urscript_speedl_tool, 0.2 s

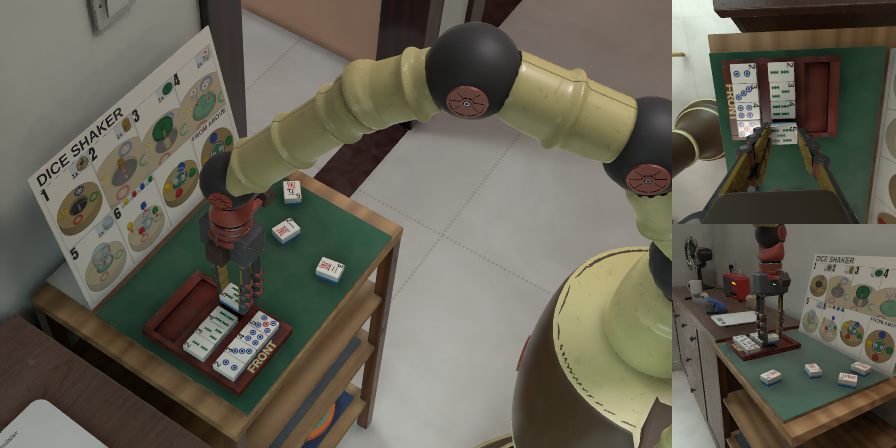R -108 1323 872, 0 100 0, -83 0 56, 41. Camera 1396, 3 79 61, 100 -4 0

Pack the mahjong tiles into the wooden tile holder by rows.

speedl(in_tool([0.003, -0.002, 0.020, 0.00, 0.00, 0.00]), a=5)
rq_move(187)
